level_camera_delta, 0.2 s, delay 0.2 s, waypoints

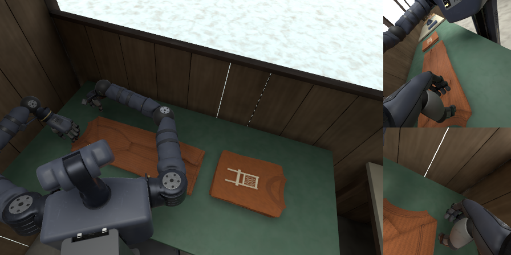R -437 943 812, 1 100 -1, -81 2 59, 35, tips 15 22 124, 21 72 125, 4 72 125, -13 73 122, -27 74 109. L -529 956 618, 2 100 -1, -97 3 23, 35, tips 15 -22 124, 21 -72 125, 4 -72 125, -12 -73 122, -28 -75 109. Base. Camera 1078, 6 80 60, 100 -7 0

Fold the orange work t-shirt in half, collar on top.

R493524503501501501501t500500500l500500500 L500521502501496502501t500500500i500501500m500501500r500500500l500500500 B500500500
